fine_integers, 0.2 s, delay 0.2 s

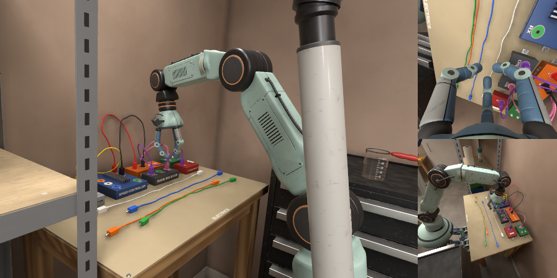R 479 -117 118, -23 2 -97, 94 -26 -23, 23, tips 0 -20 147, 17 10 147, -17 10 147. Base. Camera -112 595 356, 53 -83 -19, -83 -55 8
47856,-11716,11767,-23639,-18087,2594,2272,0,-1951,14651,1663,969,14655,-1673,966,14700,0,0,0

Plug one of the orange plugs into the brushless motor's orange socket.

44775,-3125,10658,-24962,-11507,2703,2267,0,-1945,14674,1665,952,14687,-1651,962,14643,-11,10,-1
